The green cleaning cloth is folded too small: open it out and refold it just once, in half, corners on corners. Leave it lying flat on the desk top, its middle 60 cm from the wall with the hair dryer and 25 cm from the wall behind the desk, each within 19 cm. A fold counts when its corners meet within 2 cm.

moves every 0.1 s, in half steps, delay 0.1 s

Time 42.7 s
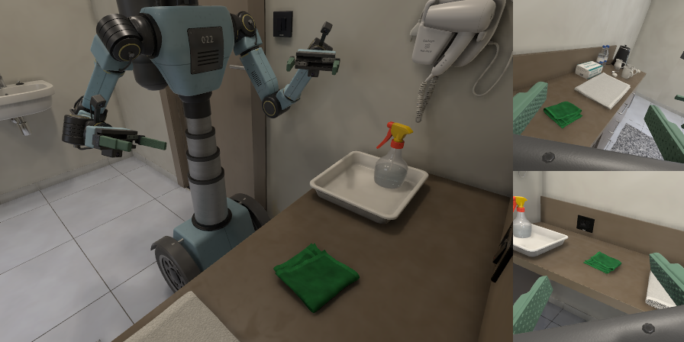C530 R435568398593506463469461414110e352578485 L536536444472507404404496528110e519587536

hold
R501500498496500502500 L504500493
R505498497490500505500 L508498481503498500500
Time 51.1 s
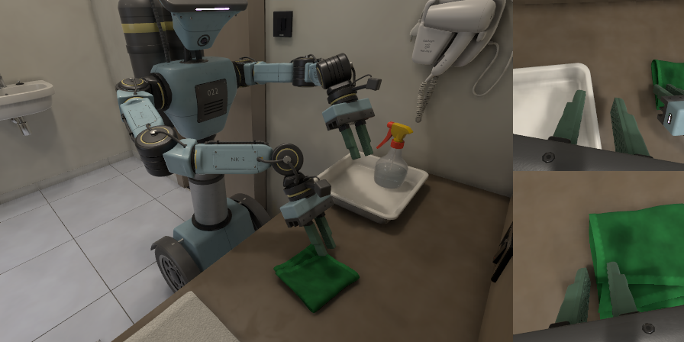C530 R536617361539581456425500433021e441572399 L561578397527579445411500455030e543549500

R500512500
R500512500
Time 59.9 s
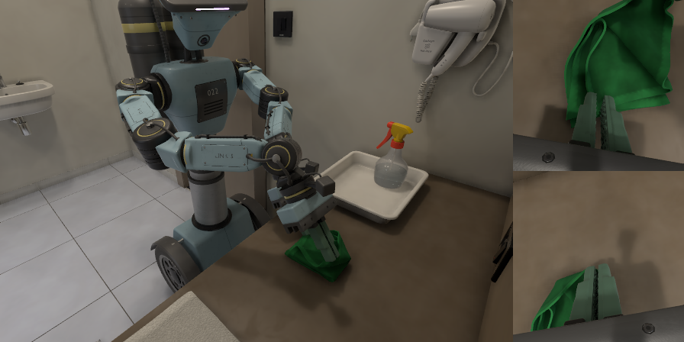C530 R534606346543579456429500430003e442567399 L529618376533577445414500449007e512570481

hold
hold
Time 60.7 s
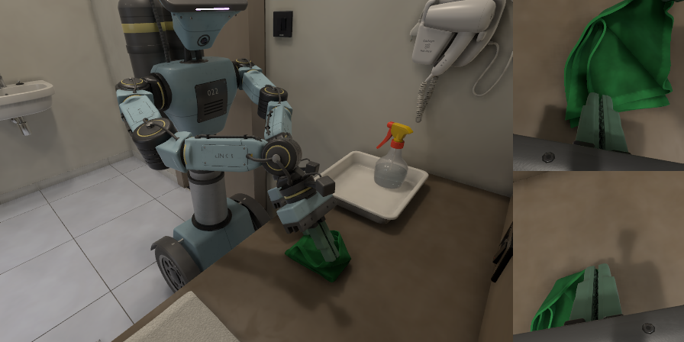C530 R534606346543579456429500430003e442567399 L529618376533577445414500449002e512569481

hold
hold
R485488490 L506486502498500499500
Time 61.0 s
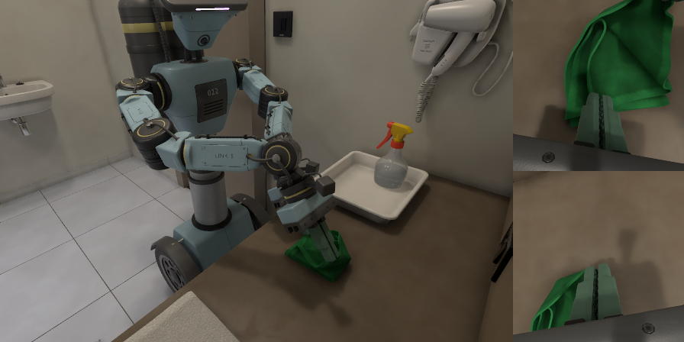C530 R534606346543579456429500430003e442567399 L529618376533577445414500449002e512569481

R469476481 L513468506
R451458471498500499500 L521444510496502499500
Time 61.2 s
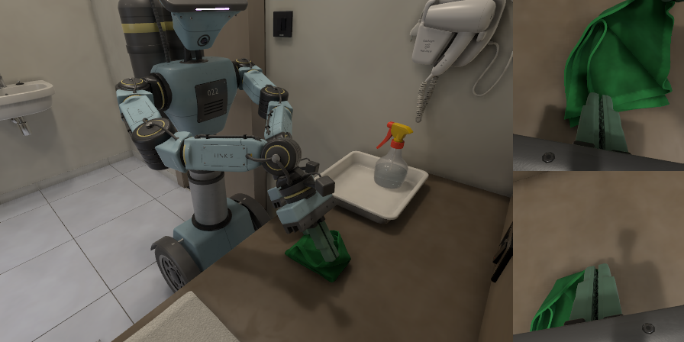C530 R533605345543579456429500430003e441567398 L529617376533576445414500449002e513569481

R441444468497500497500 L524426512494504498500
R438436471495498496500 L529412512491504495500
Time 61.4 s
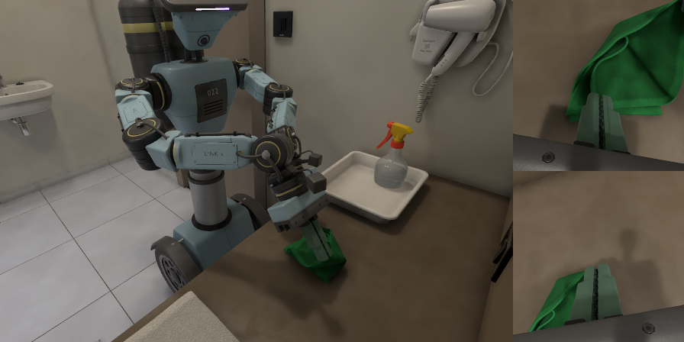C530 R528601342544578456429500430003e436566396 L531612377533576443414500449002e518567483

R443436480495498493500 L526406509491506495500
R448436487494498492500 L525404508491506495500
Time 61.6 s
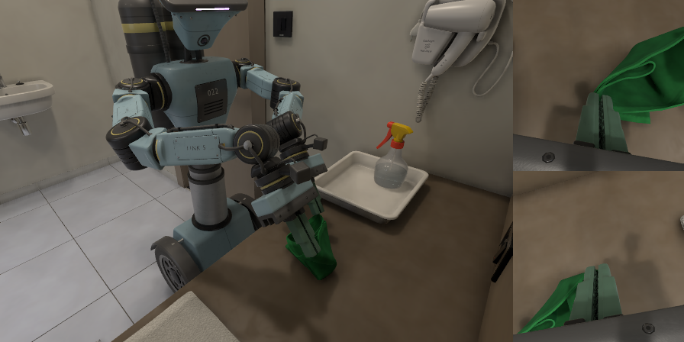C530 R522594339545577455429500429003e429564393 L534602379533573440413500451002e524563486

R455436491494496492500 L523402507490506494500
R464432493492496493500 L523402504490506494500
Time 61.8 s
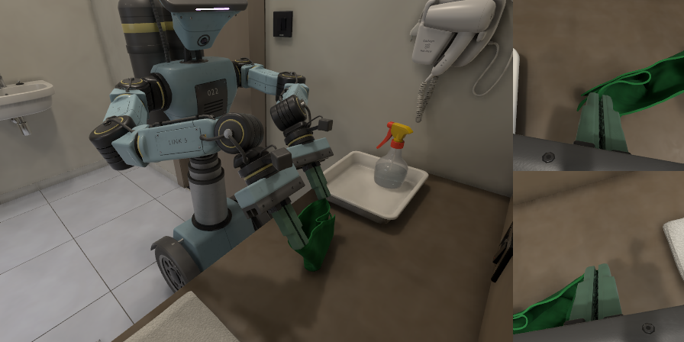C530 R516587338548574453430500429003e422562391 L537592380533570437412500453002e528559488

R474430496492498493500 L524404500488506495500
R491424495494496492500 L530406489488506495500e502454504
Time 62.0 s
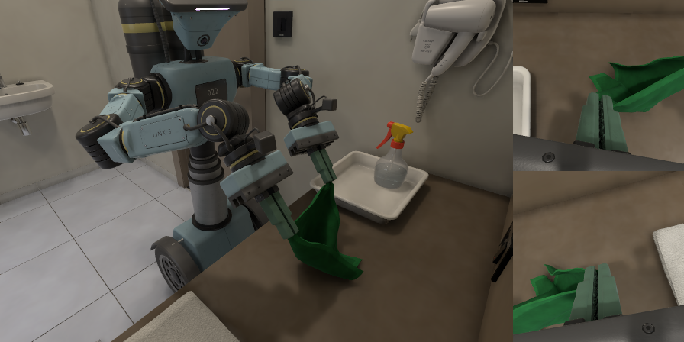C530 R512580337550572452431500428003e417561390 L540581380534567434411500455002e531554490

R505420491494494492500 L538410480488506495500
R516420487492494491500 L543414471487506494500
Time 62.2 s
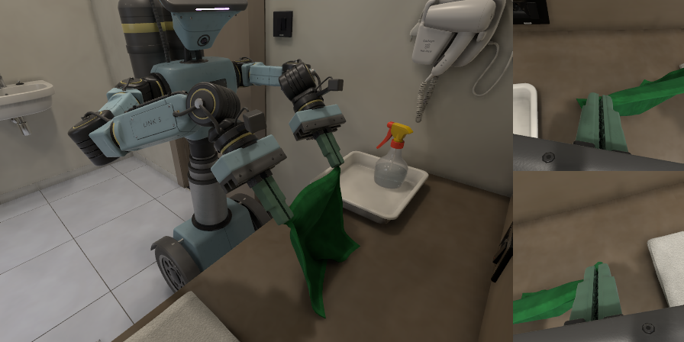C530 R510571336553569451432500427003e415558389 L543571379533563430410500457002e532550491

R517432486491494492500 L543432471488506495500
R504492498498494499500 L518494489498504499500
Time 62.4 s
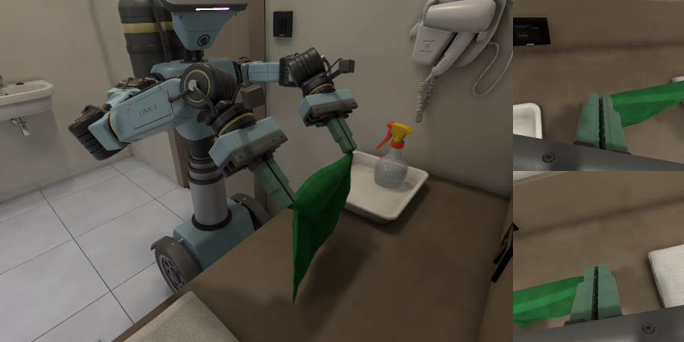C530 R512563335557566450434500425003e417555390 L547561376533559426409500459002e529546490

R487554512505494507500 L491554511509500502500
R471586525508496509500e458532490 L474586525515496505500
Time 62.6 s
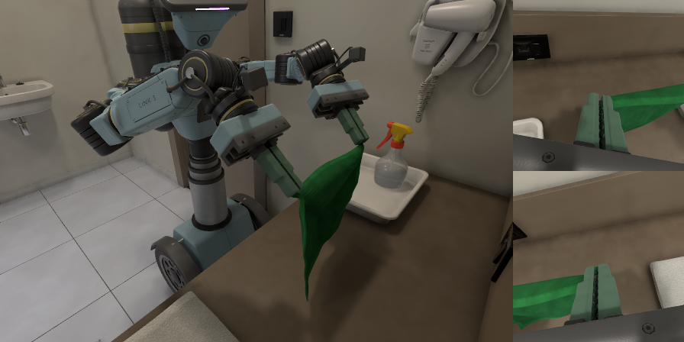C530 R513560335558564451435500424003e418554390 L550559375532558425408500461002e526545488

R463586537509498511500 L463586534515496507500
R454580545509498511500 L454580545515496507500
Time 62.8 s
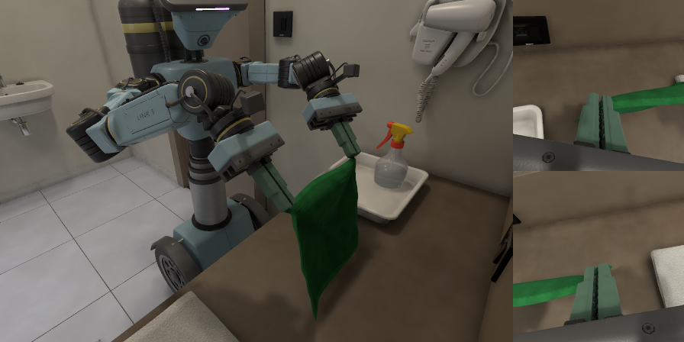C530 R510569337557568454437500423003e414558389 L547568377532563429409500460002e530549490

R450574549508498509500 L450574549515496507500
R446572551508498509500 L446572551515496507500
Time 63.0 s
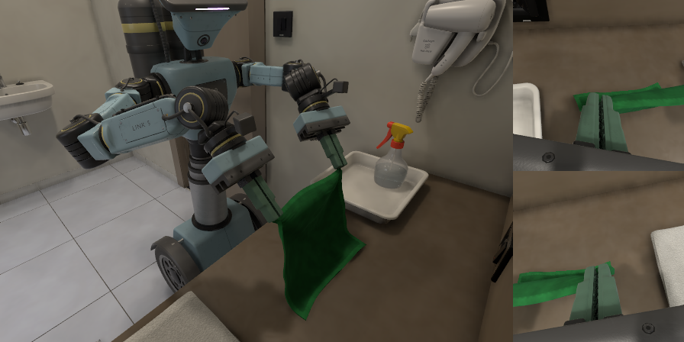C530 R505578342554572456437500422003e408561389 L542577382531567432409500458002e534552492

R444572550508498509500 L446570551515498507500e521520515
R447572549506498508500 L449572551513498506500
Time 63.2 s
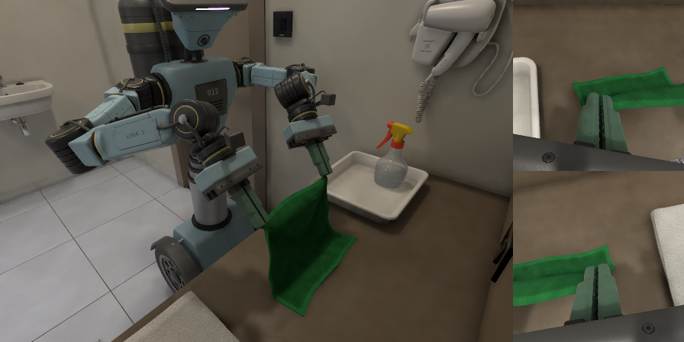C530 R499585347552574458438500422003e401564389 L536585387530571437410500457002e537555494

R447572549505496507500 L450572549512498505500
R447574549505496507500 L448574548512498505500
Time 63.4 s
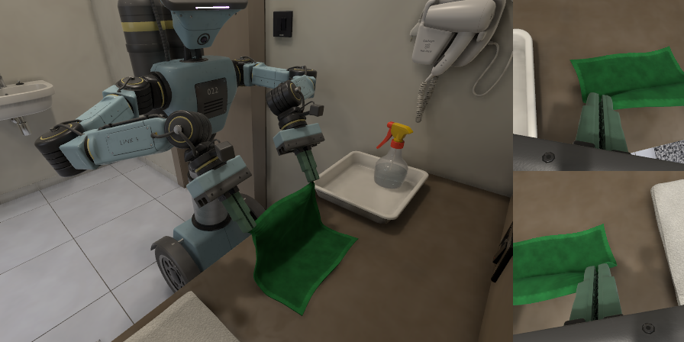C530 R494593353550577460438500421003e394565389 L531592393529575440410500456002e539557496

R448572548505496507500 L448572548509498505500
R450572549505496504500 L448572548507498504500
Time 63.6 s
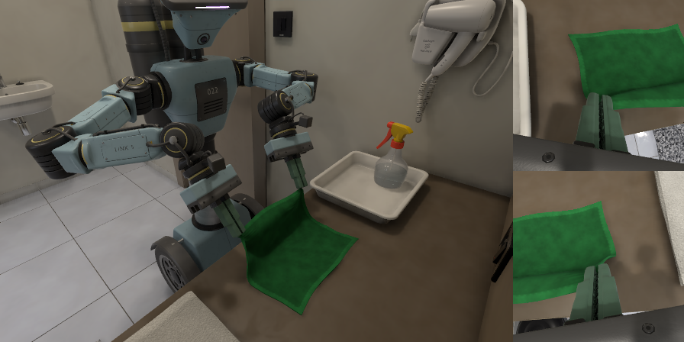C530 R488601358549578462439500420003e388567390 L525600398528578443410500456002e540561497

R451568548503496503500 L450568546506498502500
R455556543503496503500 L454554542506498502500
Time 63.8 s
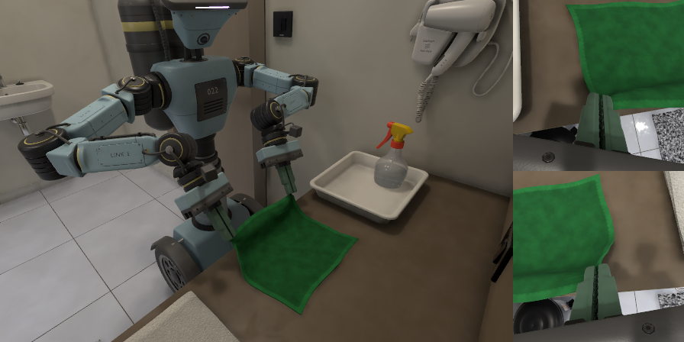C530 R482609364548580464441500420003e381569392 L520608403527579446411500455002e541565498

R459542539502498504500 L461540540
R466526531502498504500 L467526532503498503500
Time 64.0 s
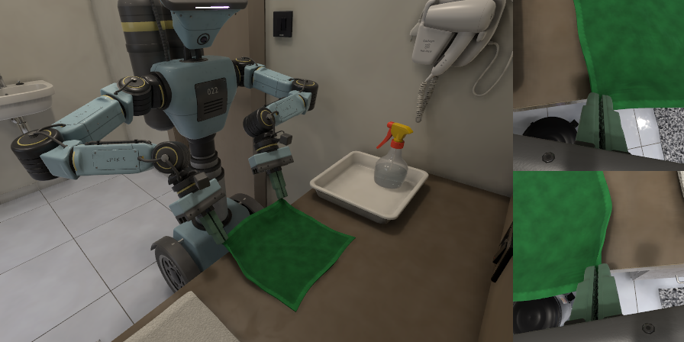C530 R478614367548580465441500419003e376569394 L515613407527580447411500454002e541568499

R474516525 L474516525
R485508514502500501500 L484508513503500500500
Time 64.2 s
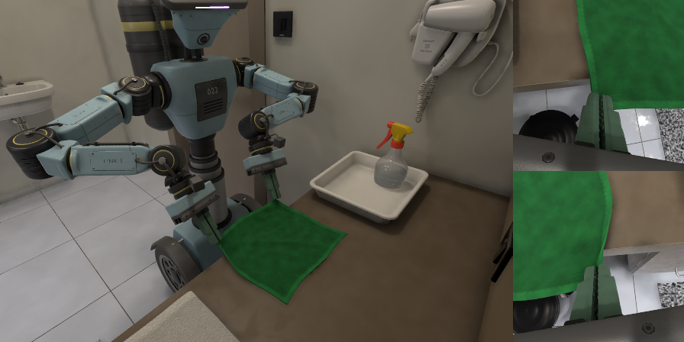C530 R474618372547581466442500418003e373569395 L511617412527581448412500453002e541570499

hold
hold
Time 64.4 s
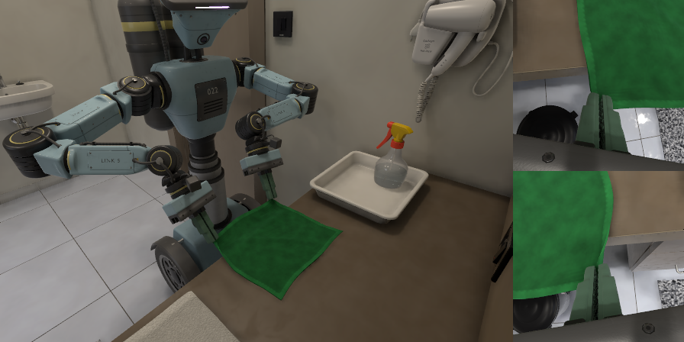C530 R472619374547582466442500418003e371569396 L509618413527582449412500453002e541571499

hold
hold
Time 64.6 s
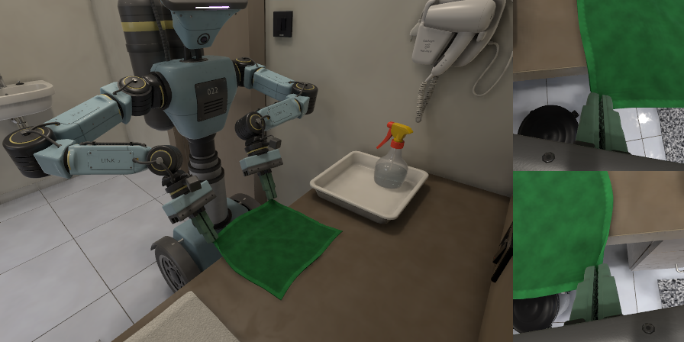C530 R472619374547582467442500419003e371569396 L509618413527582449412500453002e540571499

R501488496511500491500 L504486498
R503474490520500483500 L508474497
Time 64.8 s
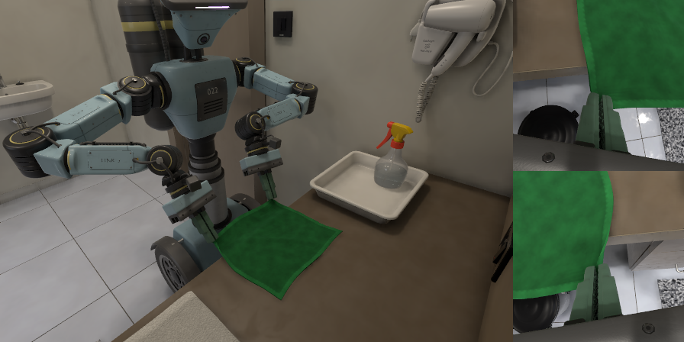C530 R472619374547582468442501418003e371569396 L509618413527582449412500453002e540571499

R503468487524500478500 L511468496
R503472490523500480500 L511472496
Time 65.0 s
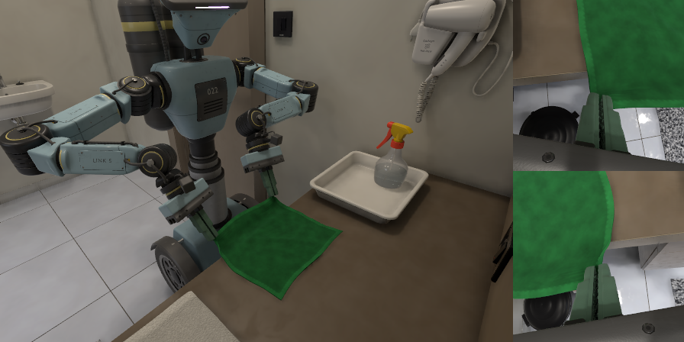C530 R472615373553581474443512419003e369568396 L510615413527582449411500454002e541569499

R501482493515500486500 L507482498
R500494497 L503494500
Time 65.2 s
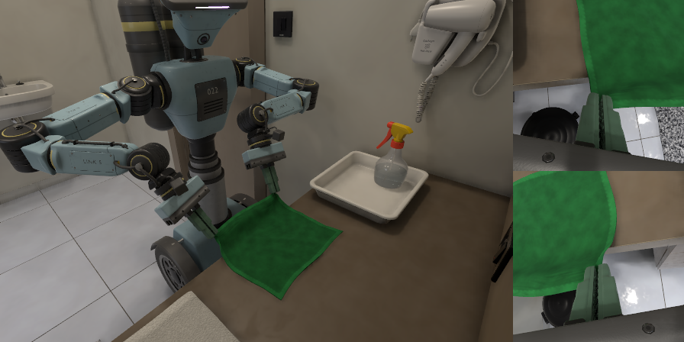C530 R473612371559578480444523421003e367566397 L511612412527582449411500453002e541568499

hold
hold
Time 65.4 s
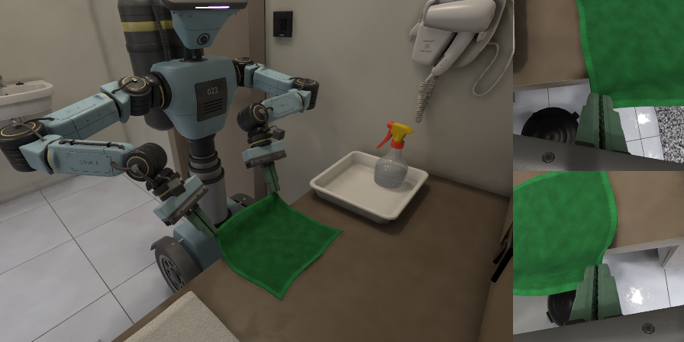C530 R473612371560578481444524421003e366566398 L511612412527582449411500454002e541567499

R498500499
R500496497 L501496498
R507482492500500500500 L508482494
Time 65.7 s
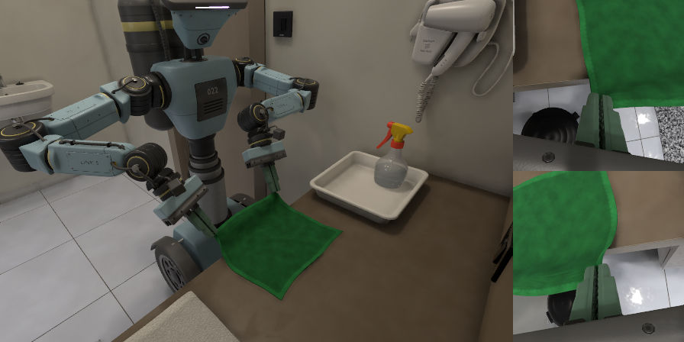C530 R473612371560578481444524421003e367566398 L511612412527582449411500453002e541567499

R516466485501500498500 L517466486
R529452475503500500500 L531454476
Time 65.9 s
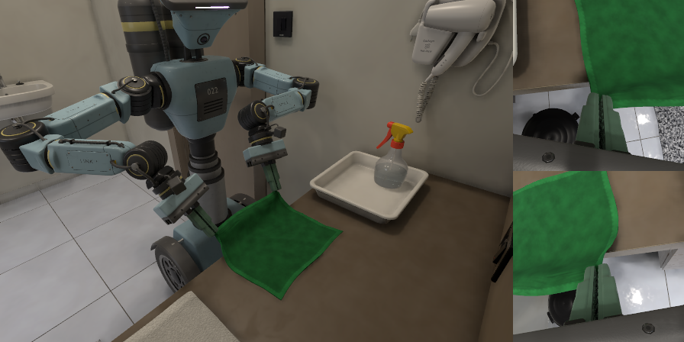C530 R474610370560578482444525421003e367566397 L512609411527582449412500453002e541566499

R540448466504502501500 L540450466
R548458457504502501500 L549458458502502501500
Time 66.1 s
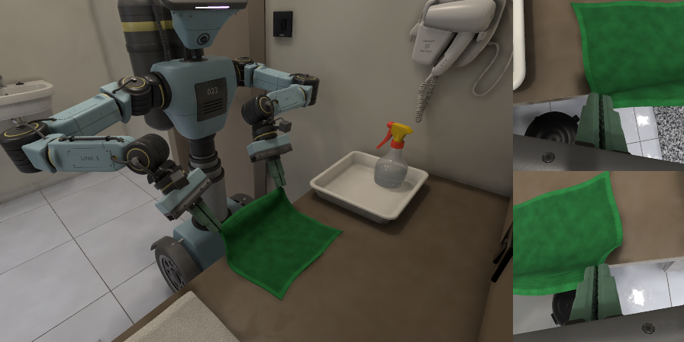C530 R477604367560578483444526421003e370566396 L516604408527582449412500453002e541564499

R553472451503502500500 L556470453
R557484449502502501500 L560482449
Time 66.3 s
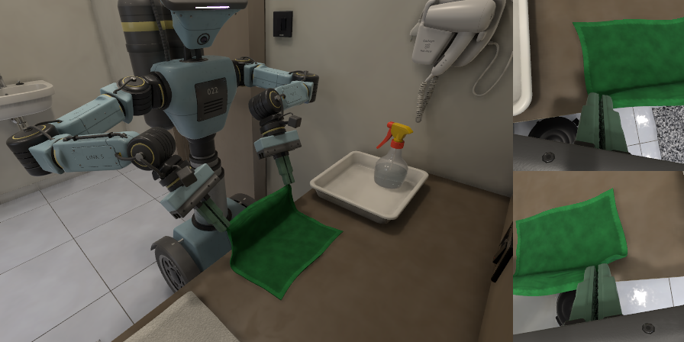C530 R481601364560578483444527422003e377567393 L519601405526582449411500454002e541561498

R557496449502502501500e577500481 L560496449
R553518451502500501500 L557516452503500500500
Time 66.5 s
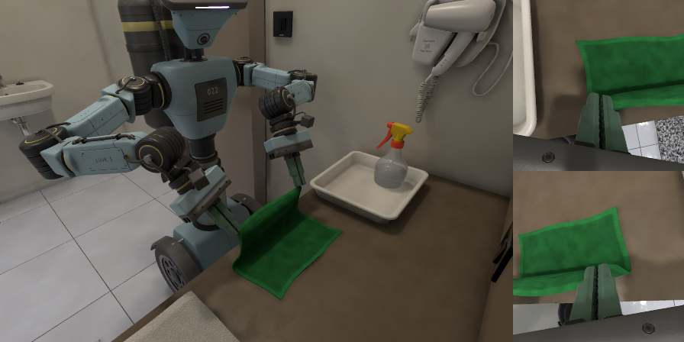C530 R489599357560579484443528422003e385568391 L527598398526582449411500454002e539560496

R547536454500500503500 L553534453
R542552460500502503500 L545550460500502500500
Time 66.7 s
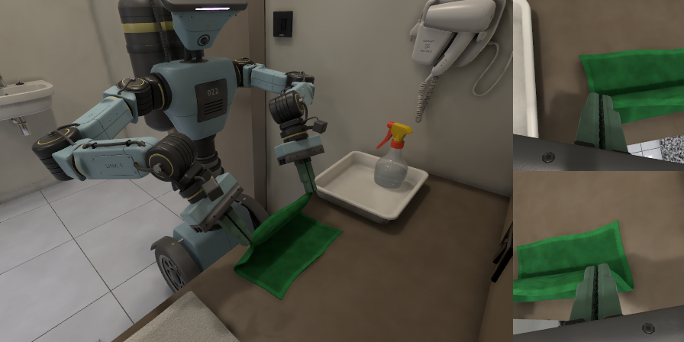C530 R495601352559579485443528422003e392568390 L533601393526583451411500454002e536561493

R536560467500502503500 L540560469500502500500
R528558474500500503500 L532558475
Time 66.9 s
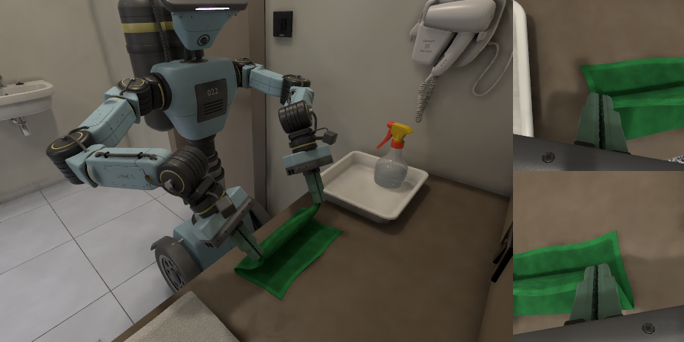C530 R500607348558580485443528423003e399570389 L538606389525583450411500455002e532563491

R520550480500500503500 L523548480501500498500
R513536485 L517536486501500498500
